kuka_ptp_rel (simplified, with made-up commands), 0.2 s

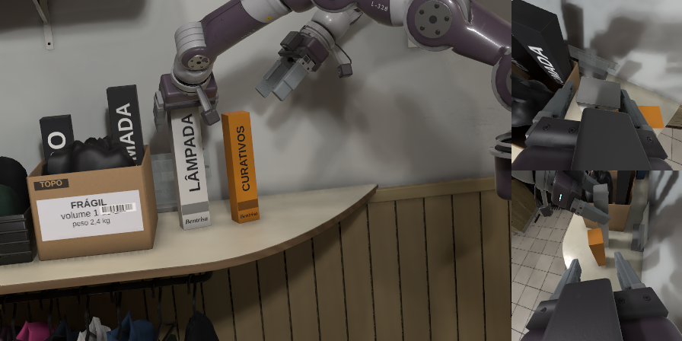R joints -14 36 7 80 65 38 -94, 608 73 244, 38 67 -64, 87 -49 0, 64. L joints 13 54 0 61 57 44 -85, 725 208 211, 61 -45 -65, -59 -81 0, 83. Torso joints 995. Camera -343 1411 449, 59 -78 -21, -81 -58 -9

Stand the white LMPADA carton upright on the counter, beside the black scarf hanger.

L: PTP_REL {A1 1.58, A2 -4.46, A3 1.01, A4 4.11, A5 0.70, A6 0.83, A7 -1.92}
